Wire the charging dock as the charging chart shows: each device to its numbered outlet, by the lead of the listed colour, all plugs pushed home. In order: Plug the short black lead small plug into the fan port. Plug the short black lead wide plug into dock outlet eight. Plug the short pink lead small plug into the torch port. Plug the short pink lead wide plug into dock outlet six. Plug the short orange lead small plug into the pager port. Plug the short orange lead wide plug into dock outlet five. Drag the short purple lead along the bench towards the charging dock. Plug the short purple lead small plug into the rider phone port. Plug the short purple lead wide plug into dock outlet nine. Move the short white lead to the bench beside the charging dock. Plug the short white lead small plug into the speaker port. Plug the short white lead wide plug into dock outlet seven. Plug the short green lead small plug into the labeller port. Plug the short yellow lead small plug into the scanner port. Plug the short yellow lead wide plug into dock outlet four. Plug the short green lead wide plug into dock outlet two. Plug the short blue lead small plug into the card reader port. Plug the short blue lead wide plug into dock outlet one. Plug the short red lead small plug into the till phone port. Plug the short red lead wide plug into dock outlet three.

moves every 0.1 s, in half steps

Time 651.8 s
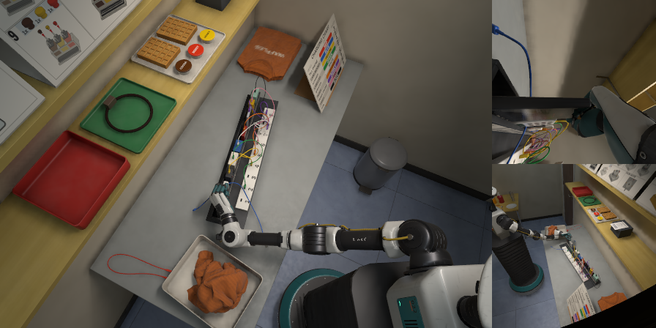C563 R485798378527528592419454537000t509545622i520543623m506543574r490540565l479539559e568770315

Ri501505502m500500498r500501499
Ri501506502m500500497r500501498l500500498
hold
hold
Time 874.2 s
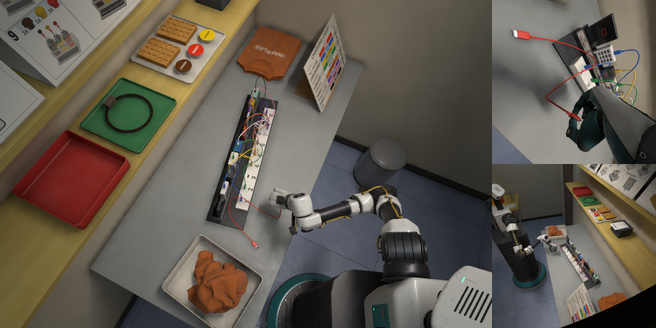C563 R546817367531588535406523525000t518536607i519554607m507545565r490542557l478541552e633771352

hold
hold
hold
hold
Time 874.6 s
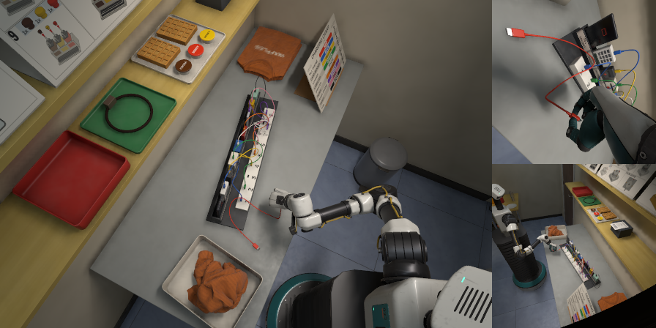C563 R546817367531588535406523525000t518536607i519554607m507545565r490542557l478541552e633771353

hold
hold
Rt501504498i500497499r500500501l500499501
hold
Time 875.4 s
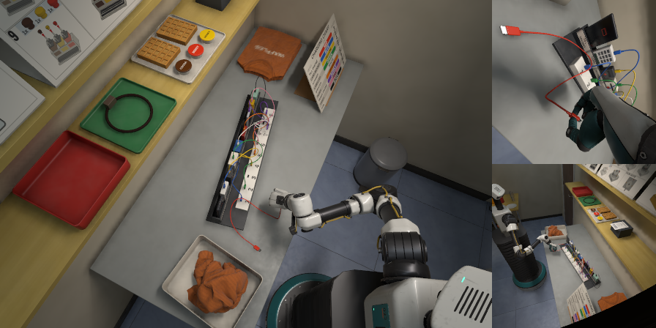C563 R546817367531588535406523525000t518536607i519554608m507545565r490542558l478540553e633771353

hold
hold
hold
hold
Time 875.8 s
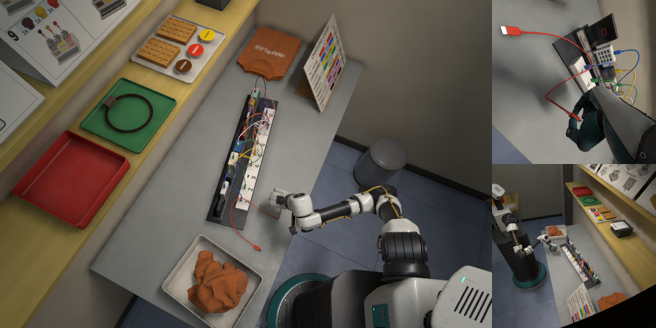C563 R546817367531588535406523525000t518536607i519554608m507545565r490542558l478540553e633771353

hold
hold
hold
R508510515501506499500
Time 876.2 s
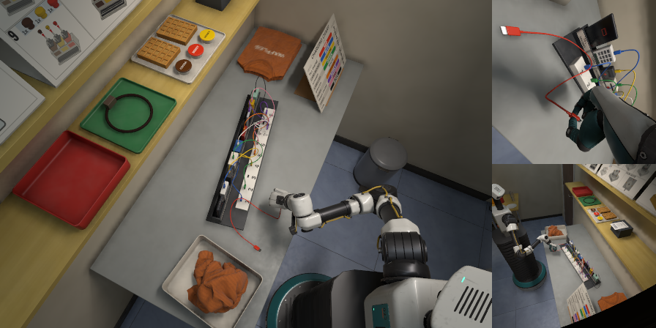C563 R546817367531588535406523525000t518536607i519554608m507545565r490542558l478540553e633771353

R517522531501508499500
R518528541502498493500
R511526536501480489500
R500522530499466484500
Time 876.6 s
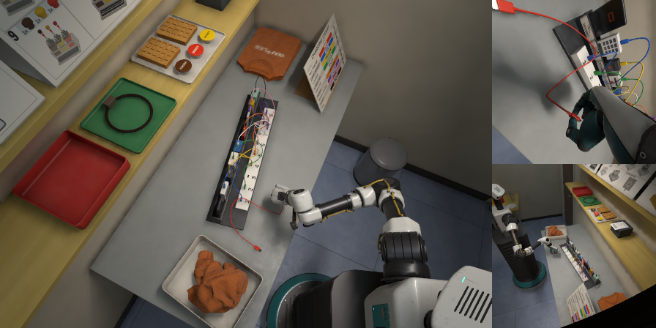C563 R549822374534587537407527523000t518536607i519554608m507545565r490542558l478540553e634764358

R490516522494458484500
R482510516488456484500
R481508515484456485500
R482508513481458488500t501505497i501496498m500500499r500500499l500501499
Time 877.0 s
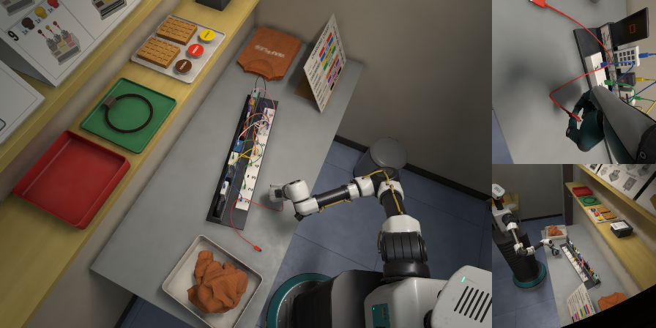C563 R547825378532585541408538493000t519536607i519554608m507545565r490542558l478540553e631756364

R485508513477460489500t501506497i501495498r500501498
R494506514471462489500t501507496i501495497m500500498
R501506516467466490500i501494497
R510508520462474494500t500507496l501500499
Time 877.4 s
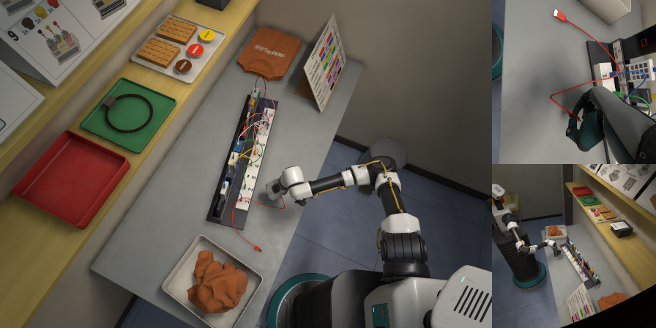C563 R545827382529590533417541462000t519537606i519554608m507545563r490543557l478541552e625748370

R519512524456484496500
R521516529452492500500
R515520532452494506500
R502524533458488513500
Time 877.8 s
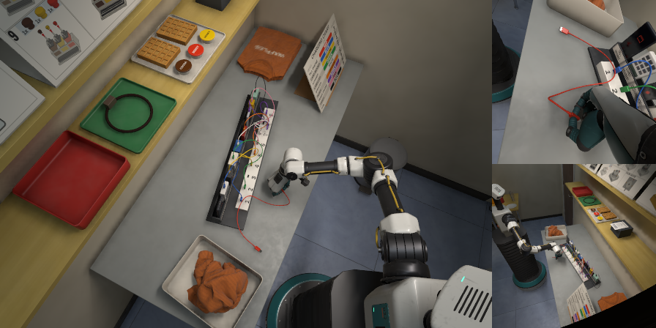C563 R549831387528596506421526445000t519537606i519554608m507545563r490543556l479541551e620747371

R488522532468476521500
R482520527479466524500t501506497i501495497r499500499
R480516523489460526500t500504498i500497498
R482512519499458525500t500503499i500497499m500500501r500500501l500500501
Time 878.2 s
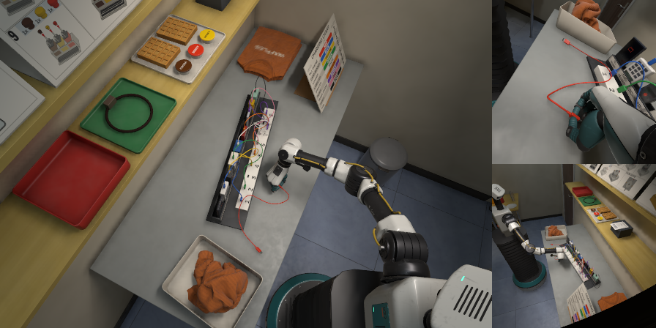C563 R545836393512599493432503427000t519537606i519554607m507545563r490543556l478541551e607759365

R483508518503460527500m500500502r500499502
R485506513506464524500l500500502
R488506508506470522500
R494502503505482512500
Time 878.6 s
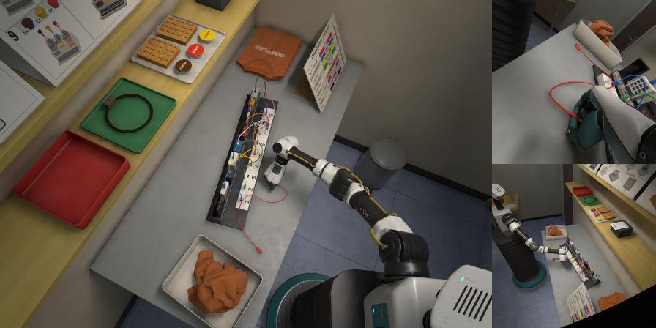C563 R541838396496600496452495413000t519536607i519554608m507545565r490542558l478541552e595761362

hold
hold
hold
hold
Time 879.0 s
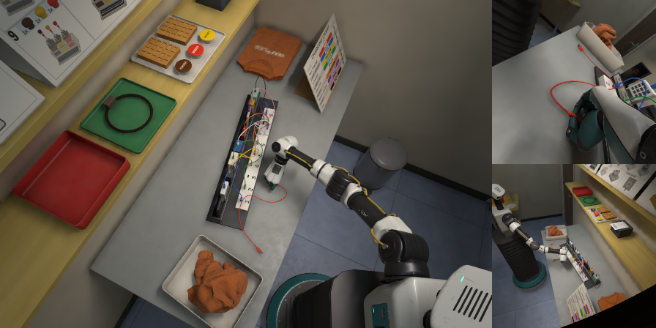C563 R540839397495600497455495411000t519536607i519554608m507545565r490542558l478541553e593761362

hold
hold
R504492496
R506492495
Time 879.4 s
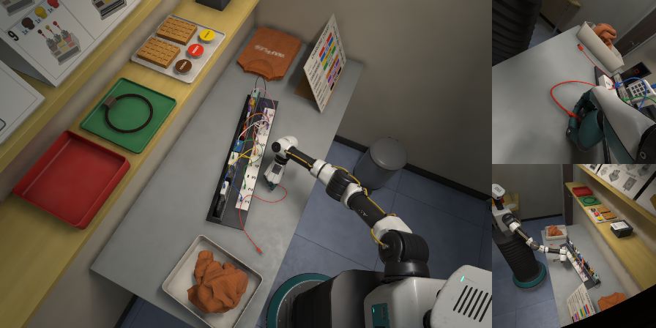C563 R541839397495600497454495411000t519536607i519554608m507545565r490542558l478541553e594761362

hold
hold
hold
hold
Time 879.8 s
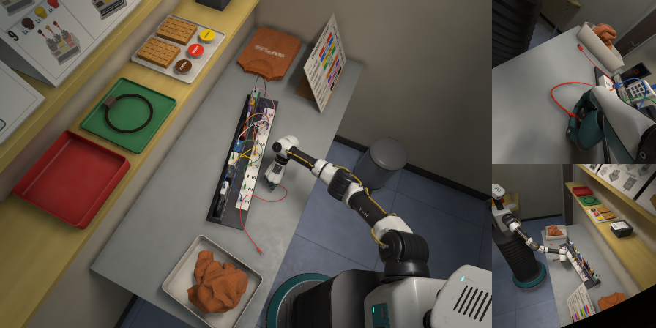C563 R541838397495600497454495411000t519536607i519554608m507545565r490542558l478541553e595761362

hold
hold
hold
hold
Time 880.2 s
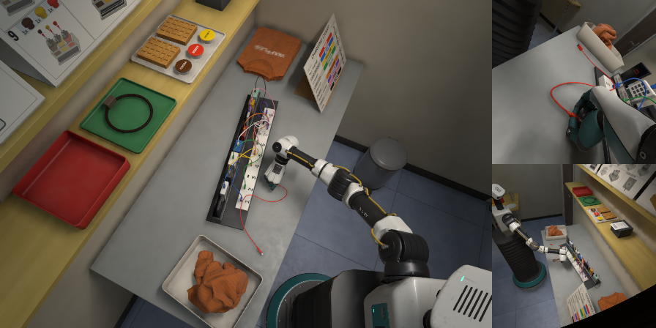C563 R541838397495600497454495411000t519536607i519554608m507545565r490542558l478541553e595761362

hold
hold
hold
hold
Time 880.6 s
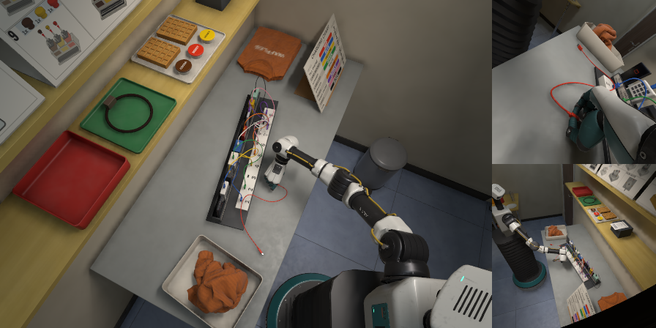C563 R541838397495600497454495411000t519536607i519554608m507545565r490542558l478541553e595761362

hold
hold
hold
hold
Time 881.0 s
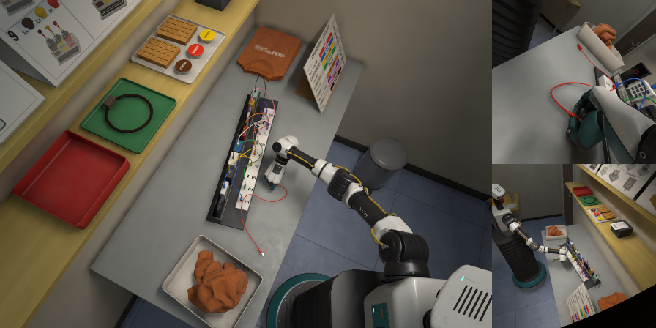C563 R541838397495600497454495411000t519536607i519554608m507545565r490542558l478541553e595761362

hold
Rt500503498m500500501r500500501l501499501
Rt500501499i500499499
Rt500499500i500501500m500500499r500500499l500501500
Rt500497500i500503500m500500499r500500499l500501499
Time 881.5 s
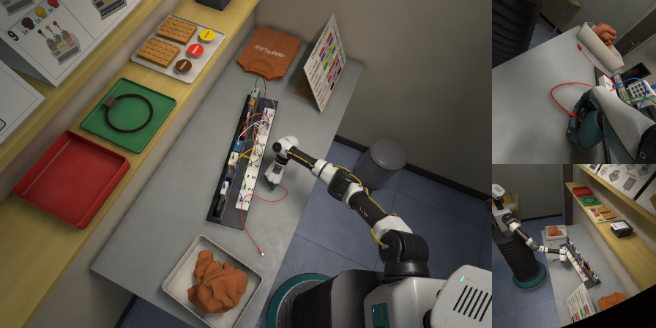C563 R541838397495600497454495411000t518535607i519555608m507545565r490542559l478541553e595761362

Rt500496500i499505500
Rt500490500i499511500m500499503r500500502l500499502
Rt500494501i499509500m499500506r500498503l501498503
Rt499497500m499500506r500497504l500499502
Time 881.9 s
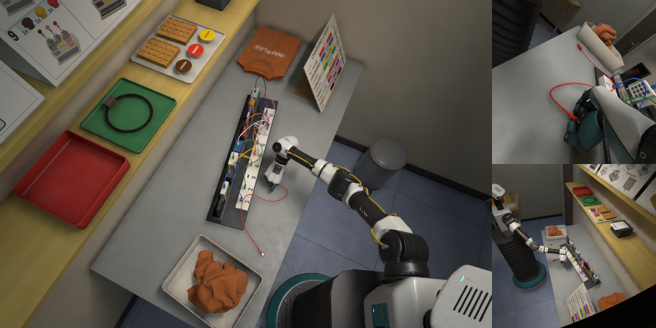C563 R541838397495600497454495411012t518528607i518564608m507544567r490542560l478540554e595761362

Ri500501500m500500506r500498504l501498503
Rt499501499l501499503
Rm500500503r500500502l501499503
Rr500500502
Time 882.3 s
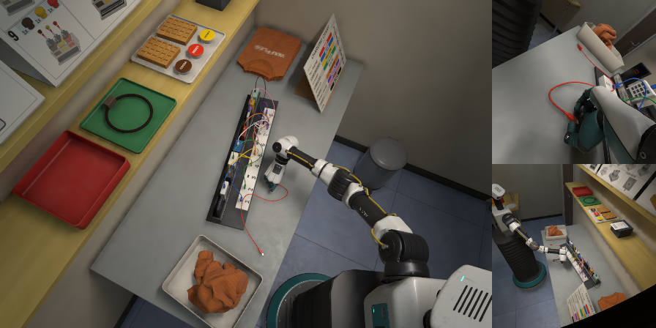C563 R541838397495600497454495411012t517528607i518566608m507544573r490539564l479539558e595761362

Rl500500502
hold
Rr500501501
hold
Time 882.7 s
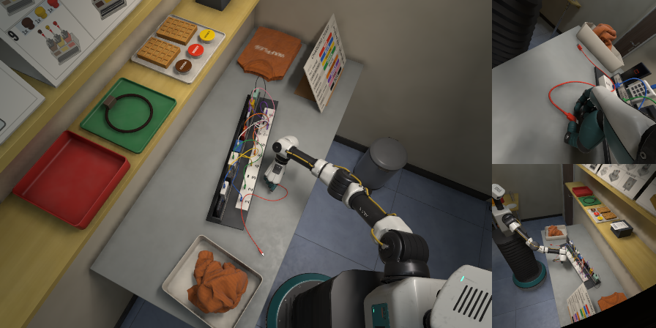C563 R541838397495600497454495411012t517529606i518566608m506544574r490539565l479539559e595761362

hold
hold
hold
hold
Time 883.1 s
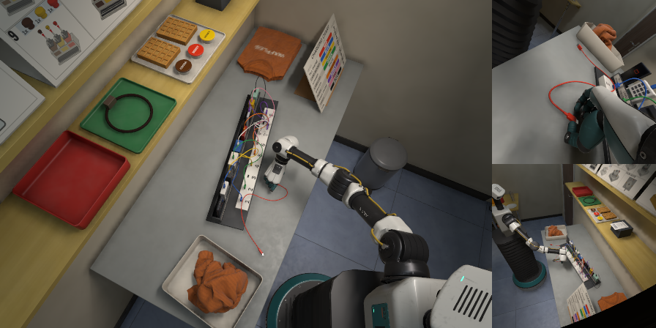C563 R541838397495600497454495411012t517529606i518566608m506544574r490540566l479539560e595761362

R503496497t500498500i500502500
R504494499
R504492499
R503488497
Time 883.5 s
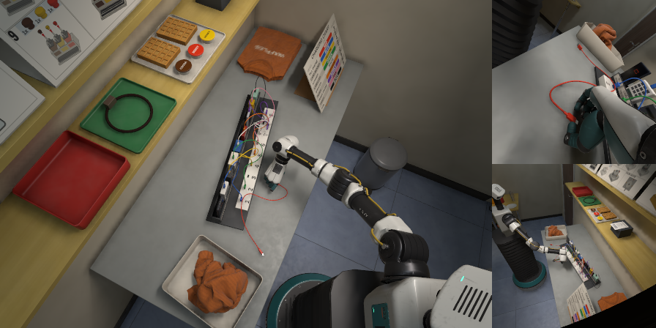C563 R541838397495600497454495411014t517527606i518567608m506544574r490540566l479539560e594760362

R503482497
R502472496
R503462497
R502454496
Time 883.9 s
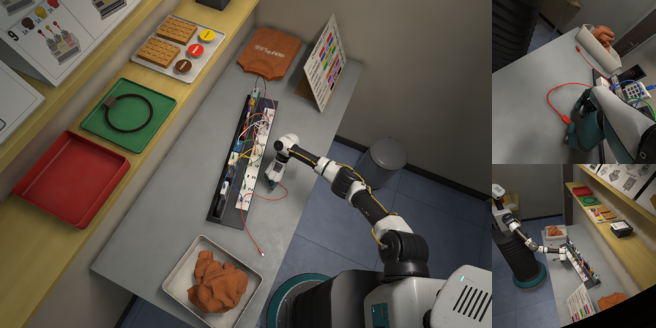C563 R541834397495600497454495411014t517527606i518567608m506544574r490540566l479539560e599759364

R502452496
R502454496
R502464496
R502472496
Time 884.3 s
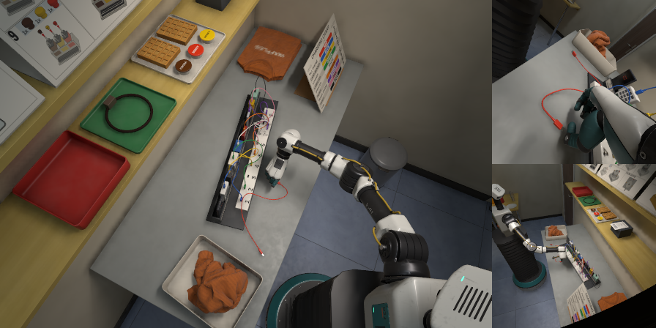C563 R542826397495600498454496411014t517527606i518567608m506544574r490540566l479539560e605754368

hold
R500490497
hold
hold
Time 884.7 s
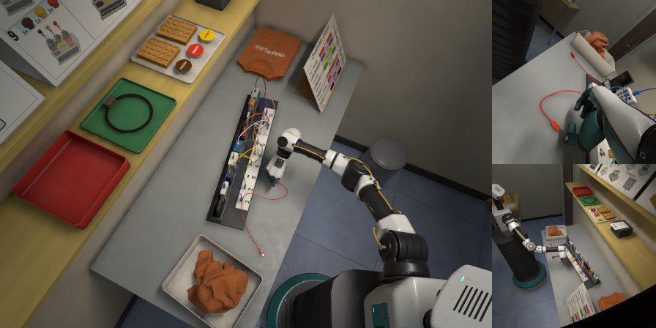C563 R541825397495600497454495411014t517527606i518567608m506544574r490540566l479539560e606753368

hold
hold
hold
R500496497
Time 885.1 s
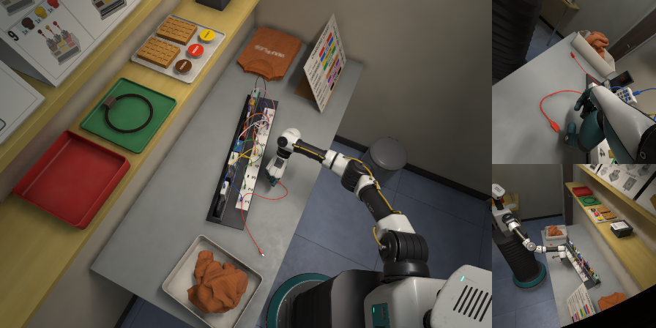C563 R541825397495600497454495411014t517527606i518567608m506544574r490540566l479539560e606753368

hold
hold
hold
R504490496504514480500t500502499i500498499
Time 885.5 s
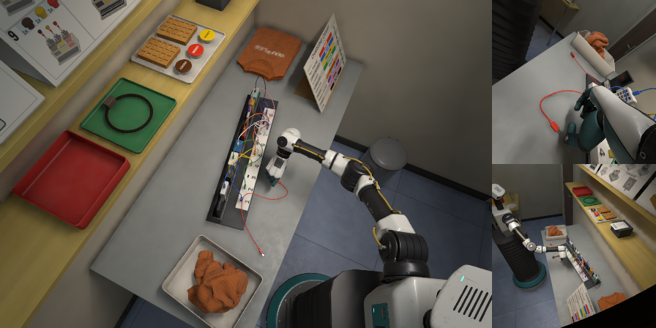C563 R541825397495600497454495411014t517527606i518567608m506544574r490540566l479539560e605753368

R507486493506530459500t500505498i500495498m500500498r500500498l500501498
R509480492511542447500t500502499i500498499m500499500r500501500l501500500
R508482490514546447500t500499501i500500501r500500501
R509482492518548451500l500500501
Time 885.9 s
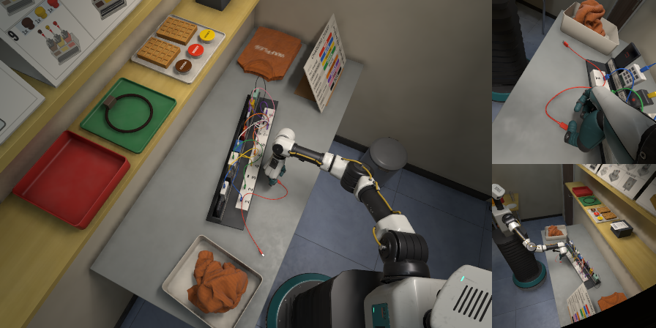C563 R544822396530595501434522428011t517529606i518565607m506543574r490540566l479539559e605754368

R510484493521552454500m500500501
R512484495524554457500
R512484495525556462500
R510486493529558466500
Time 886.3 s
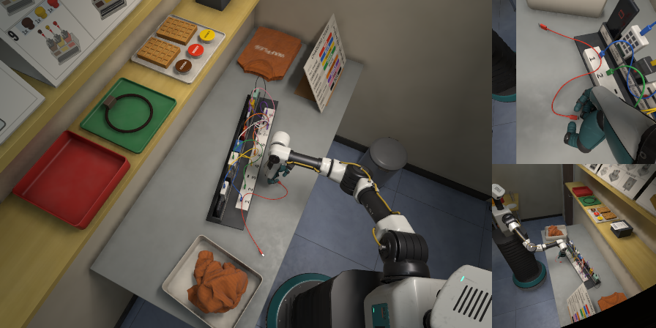C563 R547819396555583499423551461012t517528607i518566608m506543574r490540566l478539560e605757366

R510488496531558472500
R510490496534560475500
R509490498535562479500
R509492498536560484500
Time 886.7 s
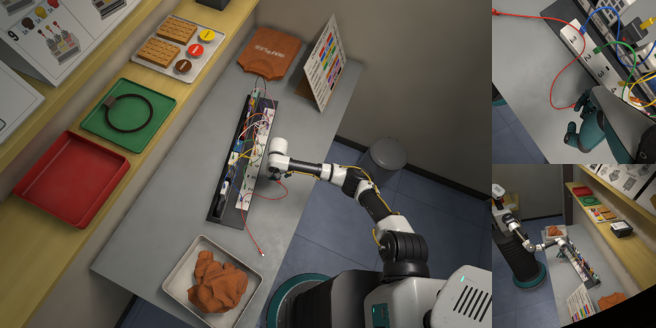C563 R549817395567574492426567507012t517528607i518566608m506543574r490540566l478539560e607759365

R509492498537560488500
R507492499539562492500
R507494499539562495500
R507496499540560499500
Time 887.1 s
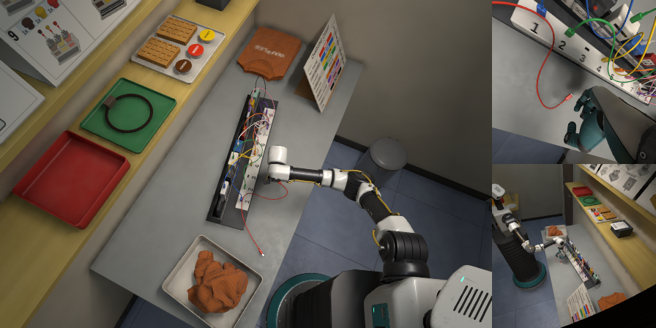C563 R551816395565574483443562553012t517528607i518566608m506543574r490540566l478539560e609762363

R507498499539558505500
R507498499541558509500
R504498499540560512500
R503500497539558516500
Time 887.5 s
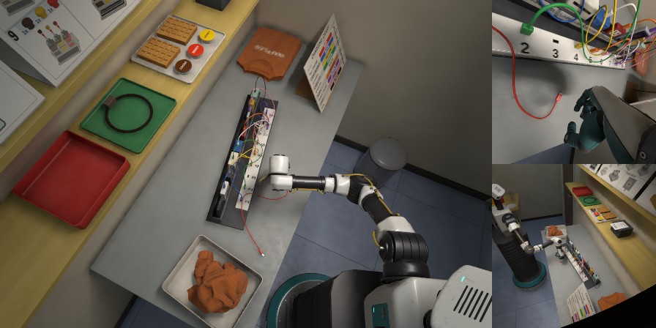C563 R551817396552583481468540586012t517528607i518566608m506543574r490540566l478539560e612765361

R504502499539556519500
R504502499540556523500
R501502499538556528500
R501506499537554532500
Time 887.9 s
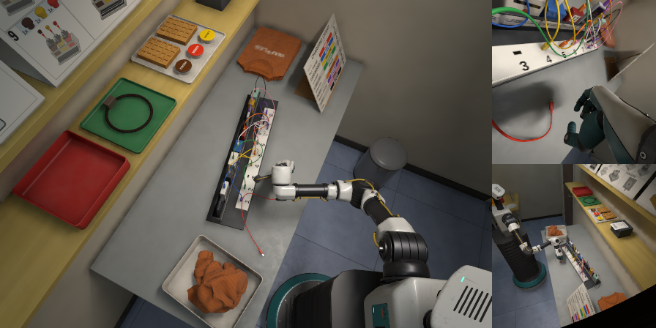C563 R551818396530595489500512599012t517528607i518566608m506543574r490540566l478539560e615769358

R501508499535552533500
R500512497533550537500
R497512497532550541500
R497514497530548546500
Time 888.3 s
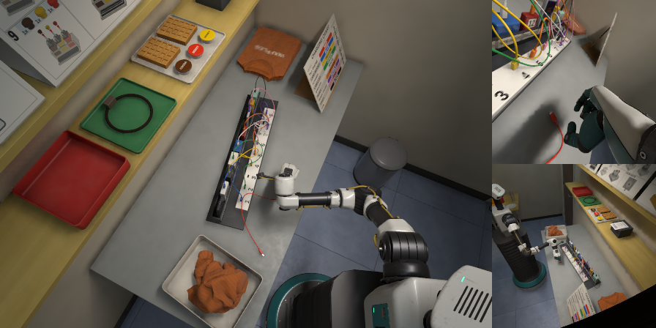C563 R550821397503600505534494594012t517528607i518566608m506543574r490540566l478539560e619774353

R497514497529546547500
R499516499526544550500
R499516499523542549500
R499514499520536546500
